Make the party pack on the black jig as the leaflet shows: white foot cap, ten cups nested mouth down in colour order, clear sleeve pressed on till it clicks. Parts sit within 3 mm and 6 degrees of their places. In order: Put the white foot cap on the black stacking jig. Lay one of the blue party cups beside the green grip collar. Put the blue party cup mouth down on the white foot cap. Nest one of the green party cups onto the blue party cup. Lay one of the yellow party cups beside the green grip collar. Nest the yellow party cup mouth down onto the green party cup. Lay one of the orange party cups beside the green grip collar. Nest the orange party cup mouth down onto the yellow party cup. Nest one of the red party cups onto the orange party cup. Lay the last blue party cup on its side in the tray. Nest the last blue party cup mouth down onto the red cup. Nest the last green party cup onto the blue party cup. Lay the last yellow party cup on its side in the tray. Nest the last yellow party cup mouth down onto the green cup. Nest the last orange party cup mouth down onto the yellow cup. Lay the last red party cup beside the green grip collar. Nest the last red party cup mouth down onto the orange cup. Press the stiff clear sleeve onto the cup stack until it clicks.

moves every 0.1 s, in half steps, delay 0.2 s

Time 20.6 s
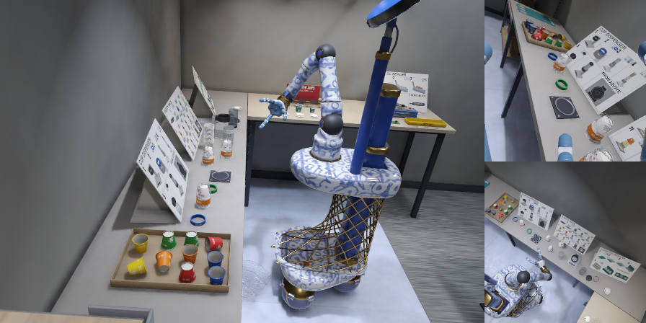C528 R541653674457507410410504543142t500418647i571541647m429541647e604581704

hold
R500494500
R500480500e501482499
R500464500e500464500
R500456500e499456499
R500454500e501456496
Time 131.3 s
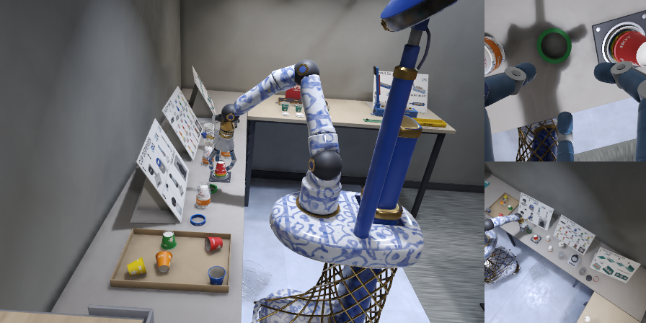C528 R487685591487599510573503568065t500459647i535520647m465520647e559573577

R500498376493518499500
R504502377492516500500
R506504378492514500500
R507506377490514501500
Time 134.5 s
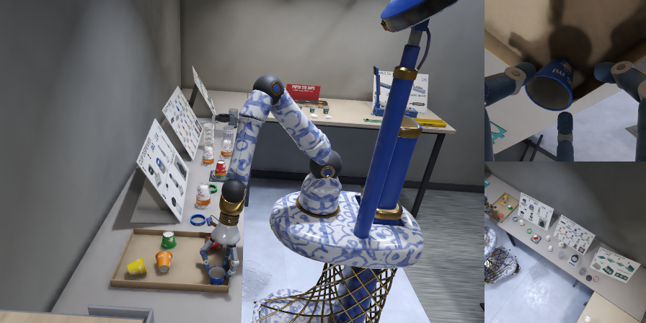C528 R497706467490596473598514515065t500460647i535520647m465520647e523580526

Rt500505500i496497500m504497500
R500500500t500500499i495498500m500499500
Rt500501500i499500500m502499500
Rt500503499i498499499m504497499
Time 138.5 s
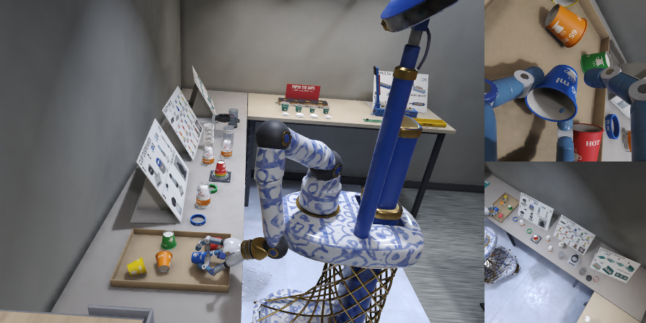C528 R482705479413543525504455589047t500468647i525515646m471516646e526601482

R500504500t500498500i501501500m498501500
Rt500498500i502501500m498501500
Rt500497500i503502500m497501500
Rt500496500i505503500m496502500
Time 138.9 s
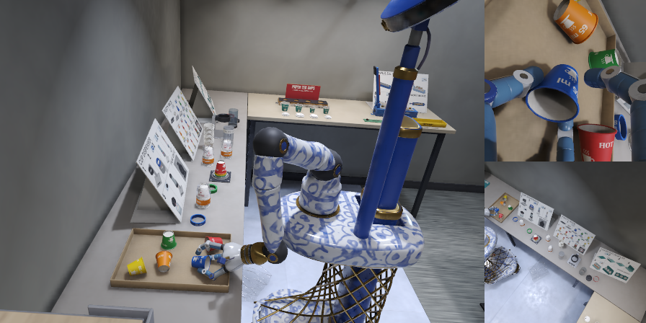C528 R482708479413543525503455589049t500466647i526515646m470517646e525602481

Ri505503501m498501500
Rt500498500i504502501m499501500
hold
R499498501500500494500i502501500
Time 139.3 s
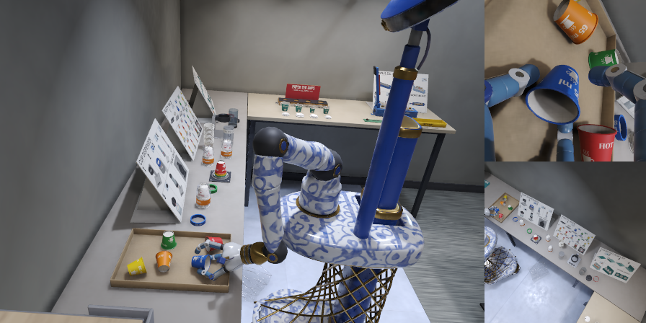C528 R482708479413543525503455589058t500462647i531518646m467519647e525602481

R496496501497500486500
R492494503493500476500i501500500
R489494506490500465500
R486492506487500453500
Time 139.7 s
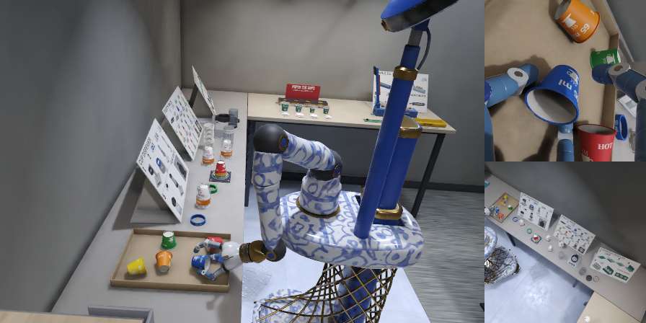C528 R482708479416549524500457590060t500462647i533519647m467519647e525597486

R484492507484500448500
R482494507484498445500
R480496508484498445500t500501500i499500500m501499500e491468585
R480500506483500446500t500503499i496498499m504498499e477490585
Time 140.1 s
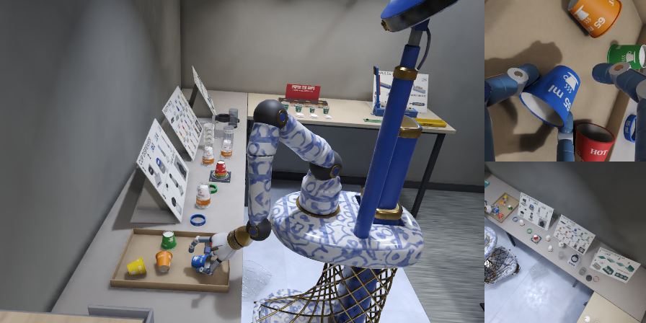C528 R479708481439577519488467594060t500462647i533519647m467519647e525584504

R479504507483500446500t500501500i499500500m501500500e458514590
R479508507483500446500e442540600
R482512507483500446500
R487514507483500449500
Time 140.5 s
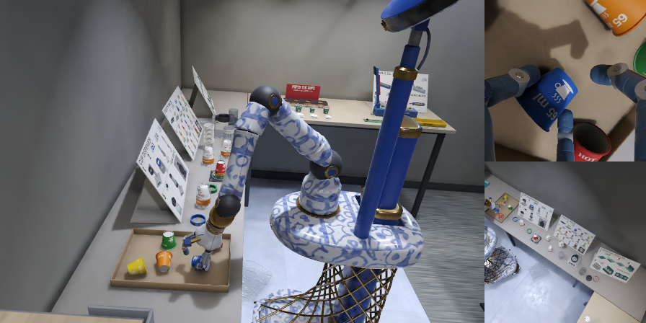C528 R477709481474596508478486596056t500464646i531518646m469518646e517587523

R492512506486500455500t500503500i498498500m502498500
R496510504490500467500t500505500i496497500m504497500
R499508501493500482500t500505500
R500504500497500492500t500505500i496498500m504498500
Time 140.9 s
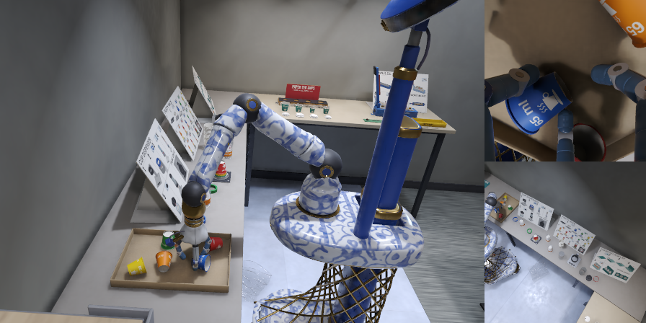C528 R475711482509600497476505597055t500465647i531518646m469518646e507601537

Rt500505500i496498500m504498500
Rt500501500i499500500m501499500
Rt500502499i498499499m503497499
hold
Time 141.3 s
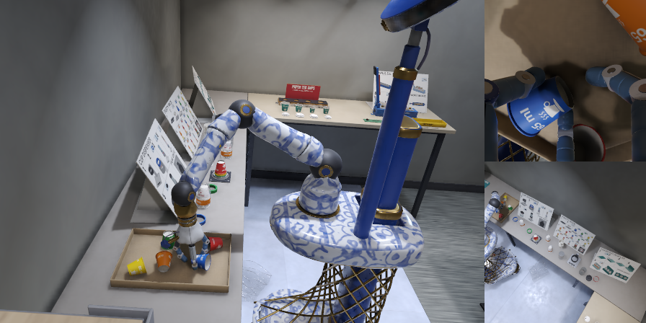C528 R475712482515599496476508597045t500470647i526515646m473517647e506603538

Rt500504499i497498499m504496499
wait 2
R500494500
R499484501
R499466501
